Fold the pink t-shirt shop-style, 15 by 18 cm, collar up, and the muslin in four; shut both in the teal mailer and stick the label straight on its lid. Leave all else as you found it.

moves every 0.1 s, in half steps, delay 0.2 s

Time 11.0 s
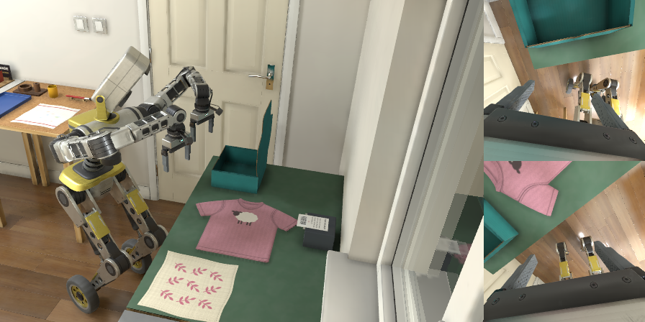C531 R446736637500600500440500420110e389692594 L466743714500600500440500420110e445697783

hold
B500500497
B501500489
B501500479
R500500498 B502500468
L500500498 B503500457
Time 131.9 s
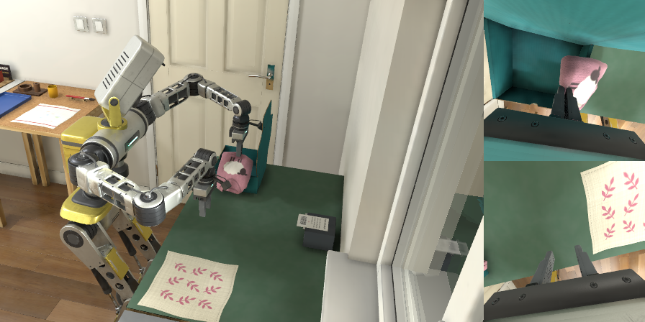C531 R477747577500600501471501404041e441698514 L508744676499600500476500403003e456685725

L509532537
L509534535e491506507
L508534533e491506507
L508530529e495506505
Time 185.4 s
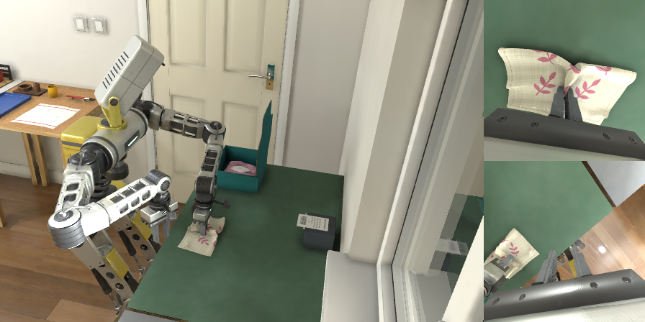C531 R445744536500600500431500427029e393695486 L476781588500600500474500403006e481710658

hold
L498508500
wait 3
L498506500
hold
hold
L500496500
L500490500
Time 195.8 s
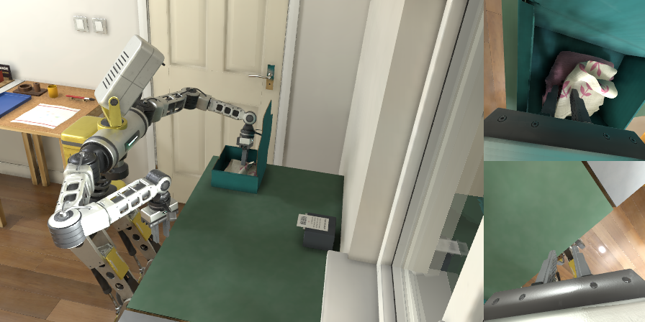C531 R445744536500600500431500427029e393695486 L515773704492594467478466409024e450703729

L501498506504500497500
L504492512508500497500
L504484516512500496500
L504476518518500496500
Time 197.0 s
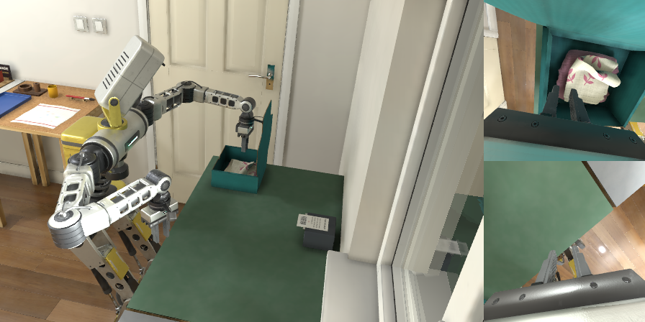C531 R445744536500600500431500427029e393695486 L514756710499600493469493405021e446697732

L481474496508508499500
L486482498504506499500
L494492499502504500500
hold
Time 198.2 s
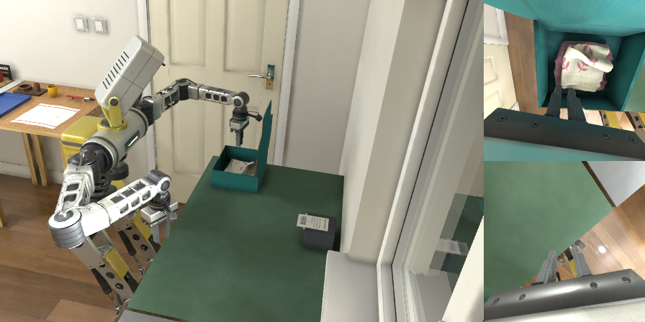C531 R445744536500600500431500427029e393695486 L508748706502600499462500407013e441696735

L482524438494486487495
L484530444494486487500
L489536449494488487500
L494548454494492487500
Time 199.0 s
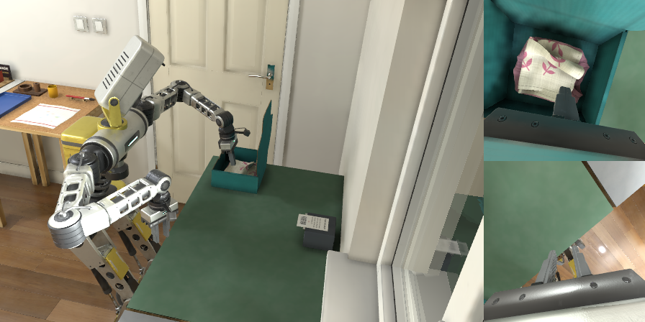C531 R445744536500600500431500427029e393695486 L503763684522597494476500403000e438698736

L509528495
L506514499
hold
hold
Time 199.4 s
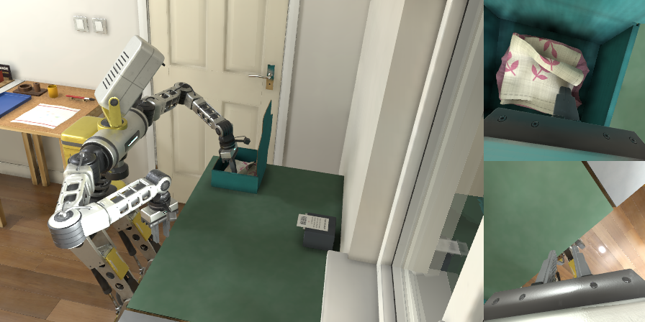C531 R445744536500600500431500427029e393695486 L505771682525597493477499403000e441700735

L504498499
L510498499
L518500496
L522500495
L526500495
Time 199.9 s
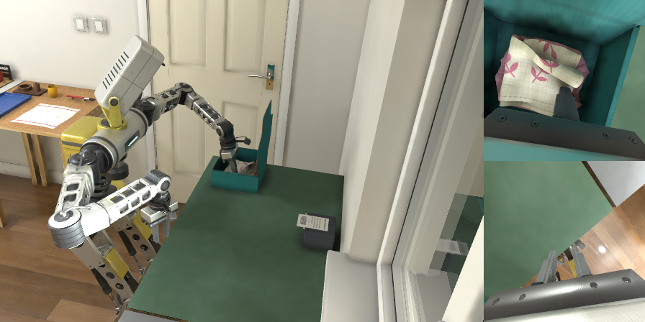C531 R445744536500600500431500427029e393695486 L506771682525597493476499403000e442700734

L529500494502500498500
L531500494e524496487
L531500492
L529500492
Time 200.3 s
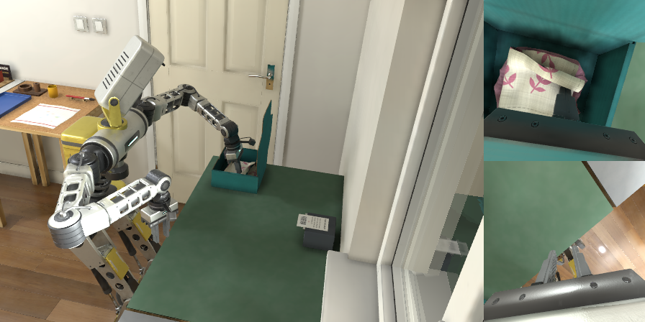C531 R445744536500600500431500427029e393695486 L511771680525597494476500403000e446701732

L527504494
L526506495
L524506495
L518506496
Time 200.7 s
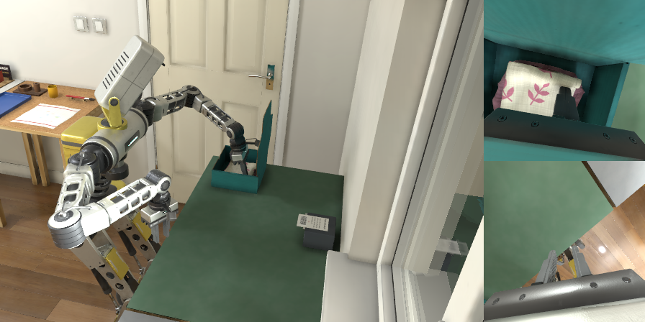C531 R445744536500600500431500427029e393695486 L517772679525597494476500403000e451701729

L512504496
hold
hold
hold
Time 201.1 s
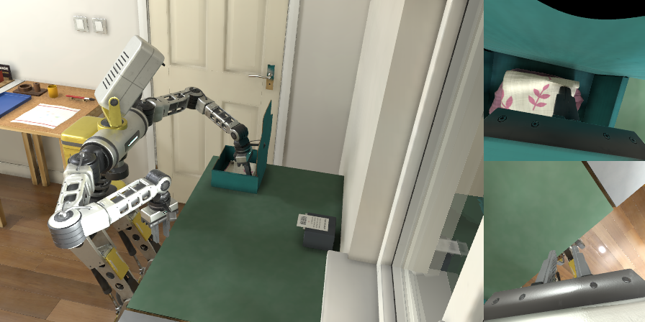C531 R445744536500600500431500427029e393695486 L521773678525597494476500403000e454702727

L500490502
L500476502
L501460504500500502500
L497452506
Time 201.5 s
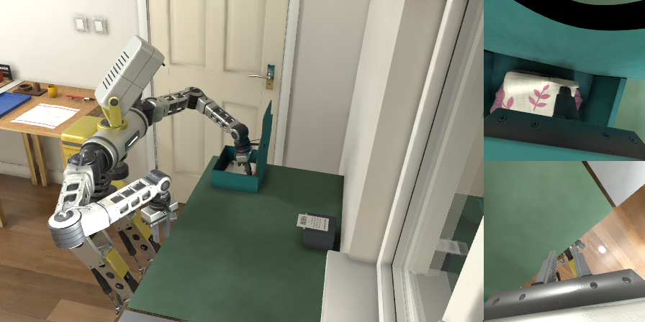C531 R445744536500600500431500427029e393695486 L521771678526597494476500403000e454701727

L483446510501500506500
L468442514501500510500
L452442518502500512500
L440448522504500514500
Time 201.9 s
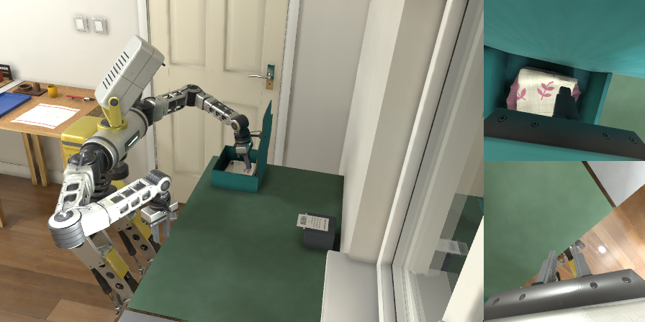C531 R445744536500600500431500427029e393695486 L519761680523597495476500403000e452699728

L437458524504500514500
L439468524504500512500
L439472524502500512500
L437474524502500512500
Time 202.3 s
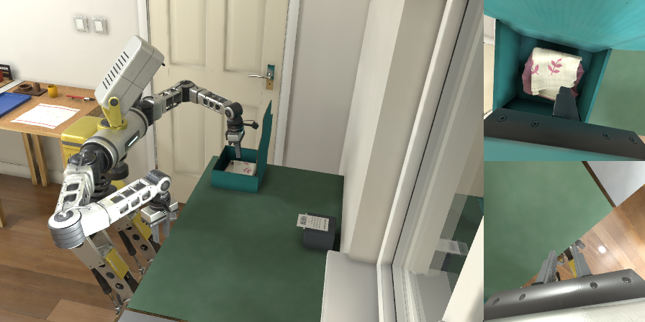C531 R445744536500600500431500427029e393695486 L507750685514599497476500403000e445696733

L433476525503500510500
L431480525503500510500
L437486524501500510500
L442492522501500510500
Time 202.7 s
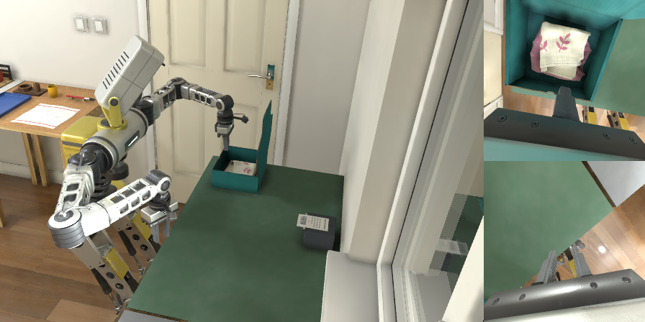C531 R445744536500600500431500427029e393695486 L493745690507600499476500403000e436695737

L456496516501500508500
L469498510
L483500506
L494500503500500502500
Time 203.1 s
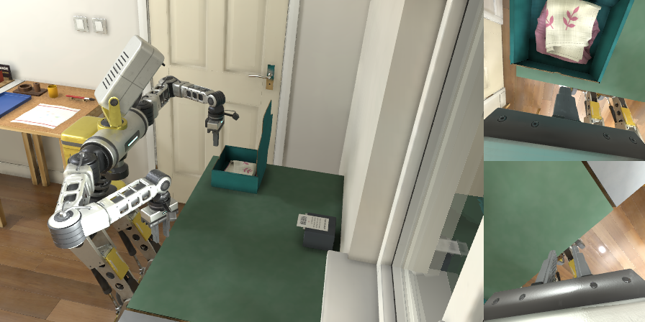C531 R445744536500600500431500427029e393695486 L482743694501600499476500403000e426695740

hold
hold
L511504494
L525506491
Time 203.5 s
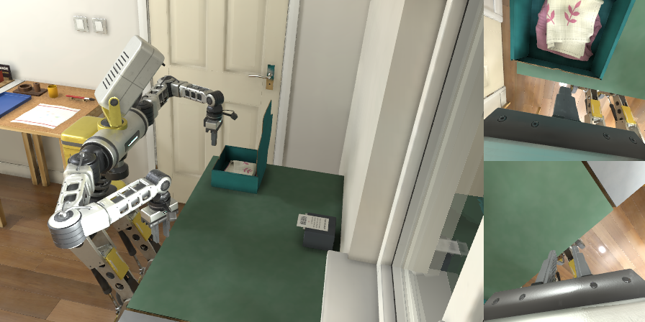C531 R445744536500600500431500427029e393695486 L480743695500600500476500403000e425695741

L539512487
L548516484
L558524480502500500500
L566530477
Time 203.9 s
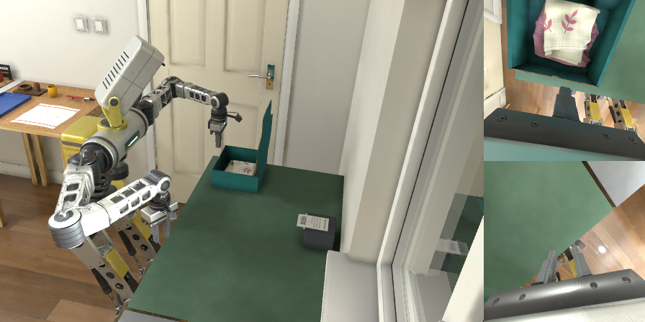C531 R445744536500600500431500427029e393695486 L486745692500600499476499403000e430695739

Re500500498 L563534476e559500474
L559536476e555502475
L559540476e553504471
L557546476
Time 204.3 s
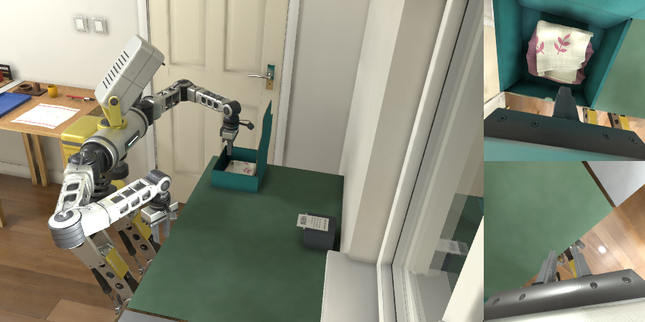C531 R445744536500600500431500427029e393695486 L499751687499600500476500403000e443696734

L551552477
L542558478
L526558486
L511552494
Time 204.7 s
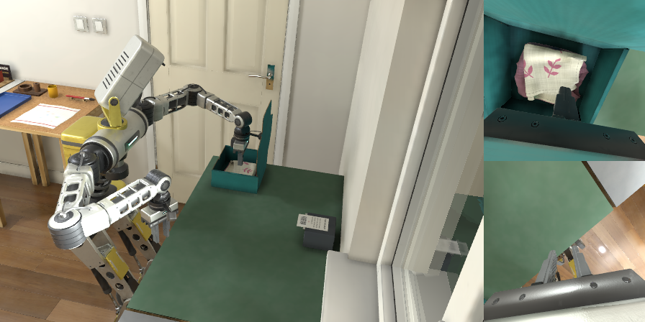C531 R445744536500600500431500427029e393696486 L511762682499600500476500403000e454698727

L502542498
L500530498
L500516500
L500506500
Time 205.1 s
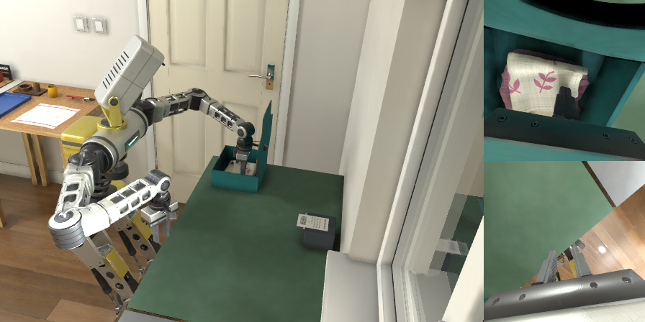C531 R445744536500600500431500427029e393696486 L513772681500600500476500403000e458702724

hold
L500500500
hold
L498500502
L496500503
L493500505
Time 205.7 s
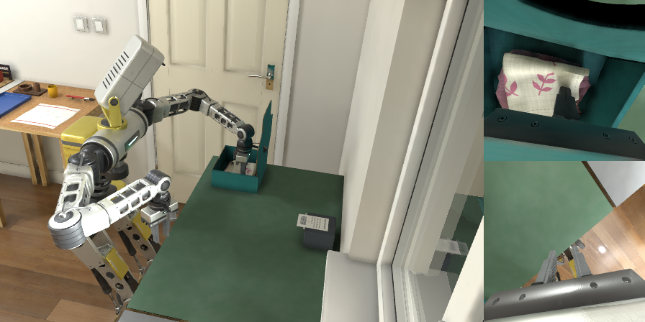C531 R445744536500600500431500427029e393696486 L513774681500600500476500403000e458702724

L489500506
L485500508
L481500509
L481500511
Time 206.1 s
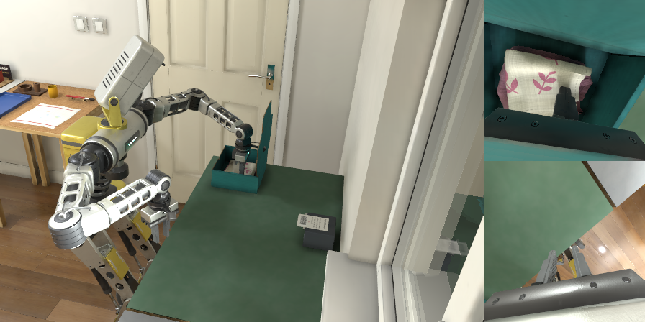C531 R445744536500600500431500427029e393696486 L512774682500600500476500403000e456702725

L485500508
L489500508
L491500505
hold
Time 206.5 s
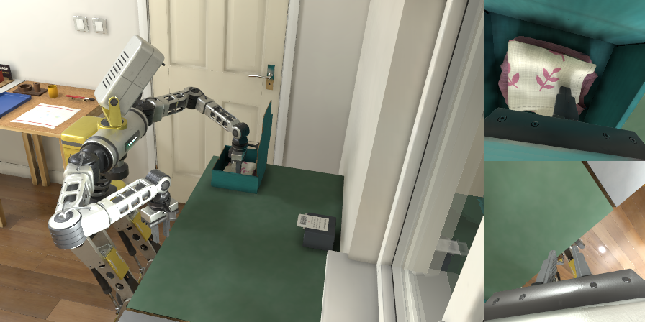C531 R445744536500600500431500427029e393696486 L508774684500600500476500403000e453702727

hold
hold
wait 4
L500490500
L498478502
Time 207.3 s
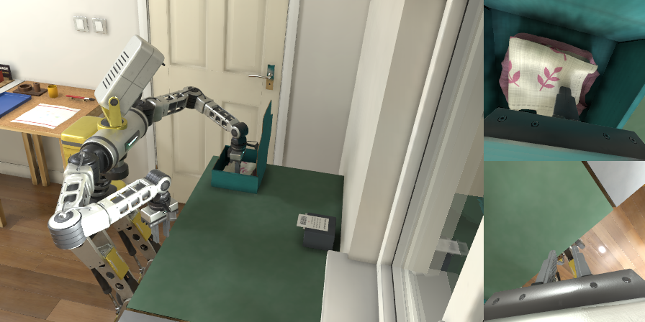C531 R445744536500600500431500427029e393696486 L507774684500600500476500403000e452702728

L500464502
L501456504500498500500
L502452514
L503450524
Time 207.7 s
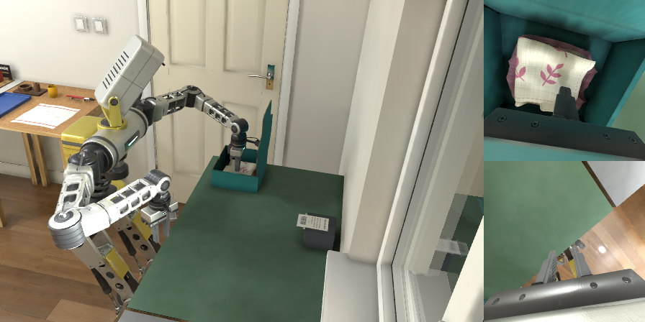C531 R445744536500600500431500427029e393696486 L507768685500600500476500403000e452700729

L505456536
L505466540
L505478538
L504486528
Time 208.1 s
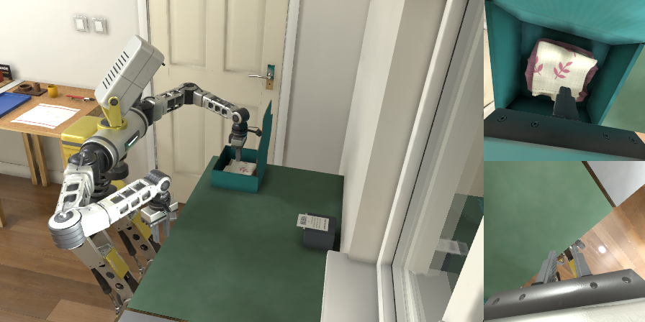C531 R445744536500600500431500427029e393696486 L508758691500600500477500403000e449698731

L502492514
hold
L500500500
hold
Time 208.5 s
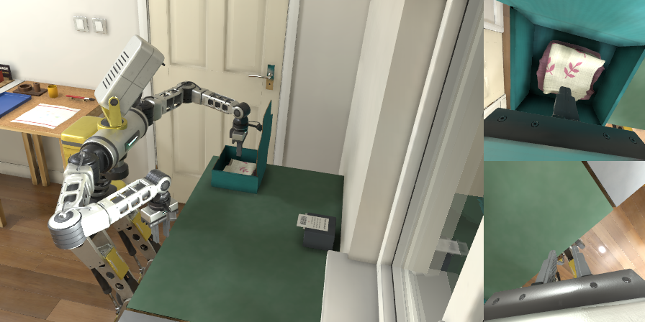C531 R445744536500600500431500427029e393696486 L508755695500600500477500403000e446697732

L498502500
L494504499
L486508500
L478514499
L471520498498502500500
L467528498
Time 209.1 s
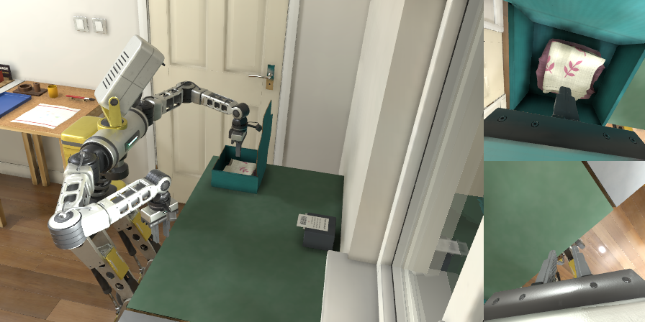C531 R445744536500600500431500427029e393696486 L507756695500600500477500403000e445697733

L465534497
L469536496
L475538495
L481536496
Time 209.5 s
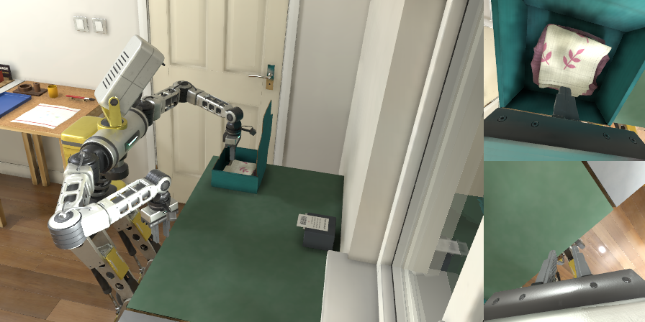C531 R445744536500600500431500427029e393696486 L500762695500600500476500403000e441698735

L486534498
L490528497
L494520497
hold
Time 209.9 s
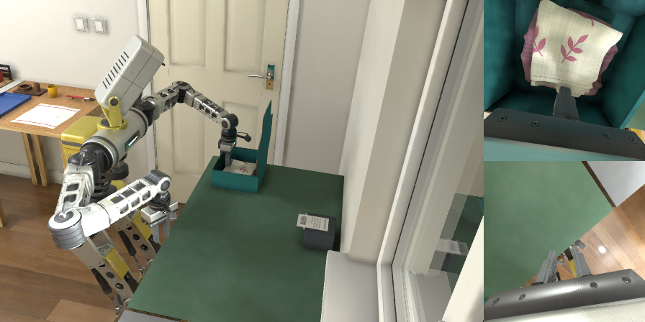C531 R445744536500600500431500427029e393696486 L496770694500600500476500403000e439699736

hold
hold
L502504500
L502510500
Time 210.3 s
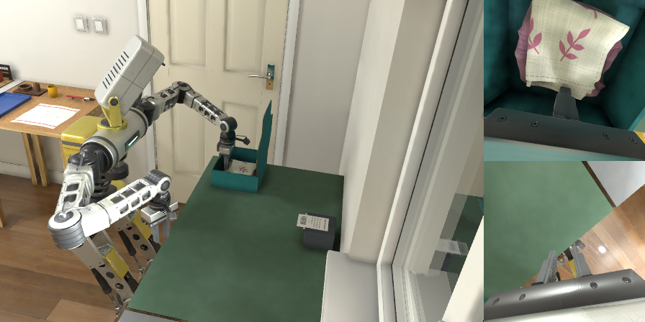C531 R445744536500600500431500427029e393696486 L495772694500600500476499403000e439699736

L500512500502500500500
L500510498
L499508496
L499508496
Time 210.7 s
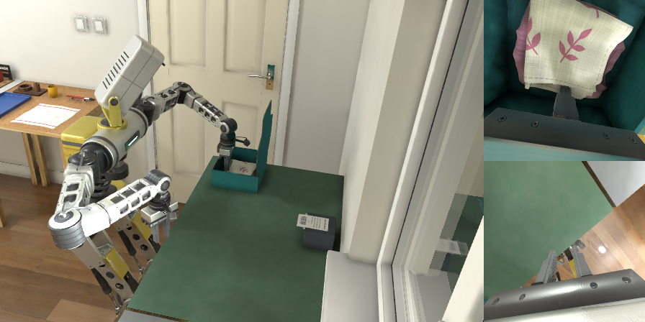C531 R445744536500600500431500427029e393696486 L495774694500600500476500403000e440699735

L499504494
L501502492
L501500490
L501500490
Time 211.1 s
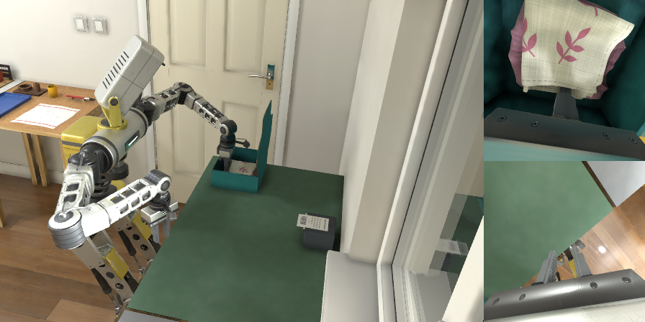C531 R445744536500600500431500427029e393696486 L495775692500600500476500403000e441700735

L498500488
L498500488
L499500490
L501498492e506494499
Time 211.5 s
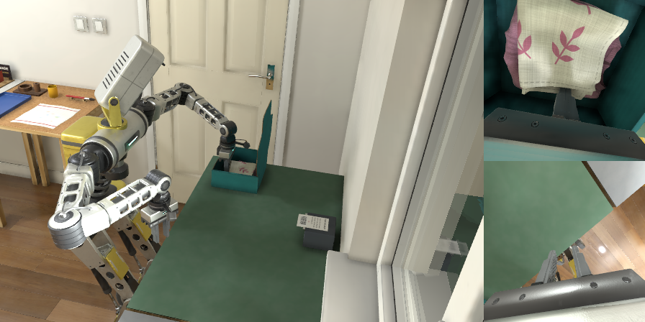C531 R445744536500600500431500427029e393696486 L495775690500600500476500403000e442700734

L499494496
L502490498
L500490498
L500490498
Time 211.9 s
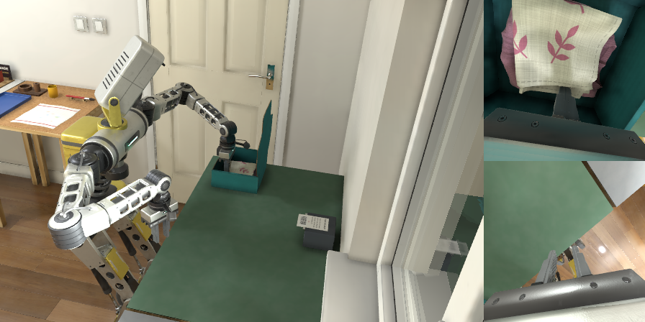C531 R445744536500600500431500427029e393696486 L495775689500600500476500403000e443700734

L500488498
L500490500
L500494500
hold
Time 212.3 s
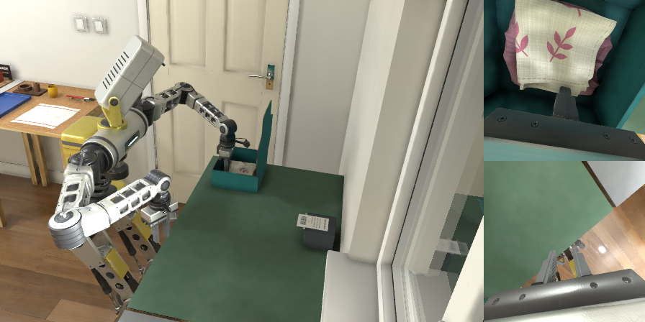C531 R445744536500600500431500427029e393696486 L495772688500600500476500403000e442699734

hold
hold
L500494500
L502486500
L504476499
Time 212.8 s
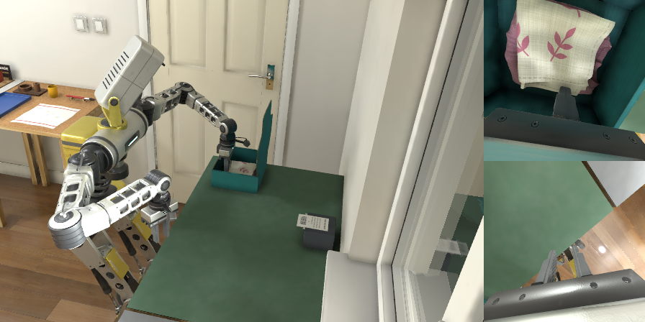C531 R445744536500600500431500427029e393696486 L495772688500600500476500403000e442699734

L504470499
L506462499
L506458497
L506456497
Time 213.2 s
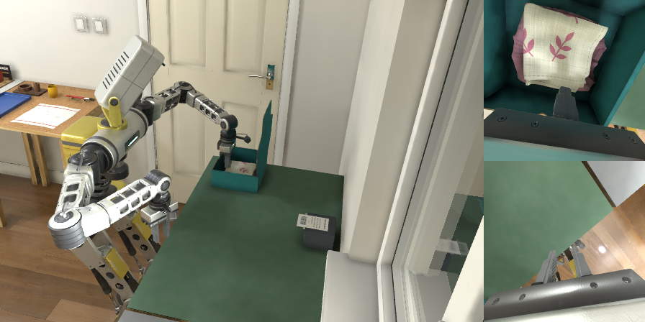C531 R445744536500600500431500427029e393696486 L496766688500600500476500403000e442698734

L506458499
L506462499
L504466497
L504474497
